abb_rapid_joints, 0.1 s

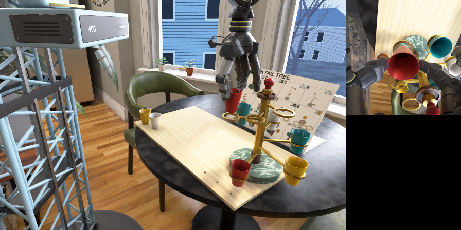R joints -11 35 0 129 6 14 -45, 557 125 296, 0 1 -100, 64 77 0, 49, tips 0 -38 175, 30 95 176, 0 34 178, -30 95 176. Torso joints 737. Base. Camera 451 -564 513, -11 91 -41, 99 12 -1
MoveAbsJ [-11.3,35.2,-0.1,129.4,6.0,14.4,-44.8], vmax, fine, tool0;
g_MoveTo 48.6;
Set_thumb [0.0,-37.7,175.5];
Set_index [30.3,94.9,175.7];
Set_middle [0.0,34.2,177.9];
Set_ring [-30.3,94.9,175.7];
Set_torso [737.0];
Set_base [0.0,0.0,0.0];

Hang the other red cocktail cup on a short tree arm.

MoveAbsJ [-10.5,35.4,0.0,129.2,5.3,14.4,-45.8], vmax, fine, tool0;
g_MoveTo 34.1;
Set_thumb [0.0,-27.9,173.5];
Set_index [30.3,95.0,175.6];
Set_middle [0.0,19.5,174.6];
Set_ring [-30.3,94.9,175.6];
Set_base [0.0,-0.2,0.0];
